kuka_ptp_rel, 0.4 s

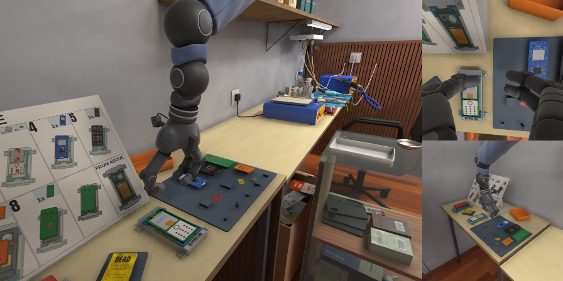R joints 97 8 -119 111 -56 -16 -89, 643 136 840, 21 13 -97, 16 -98 -10, 46, tips 0 -35 160, 15 33 161, -15 33 160. Torso joints 743. Camera 208 387 1150, 69 -62 -37, -67 -74 -2

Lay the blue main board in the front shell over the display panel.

PTP_REL {A1 1.56, A2 4.84, A3 -3.27, A4 -1.05, A5 1.51, A6 2.17, A7 -8.44}
SET_thumb({thumb_x 0.0, thumb_y -0.2, thumb_z -1.2})
SET_torso({t1 -1.1})
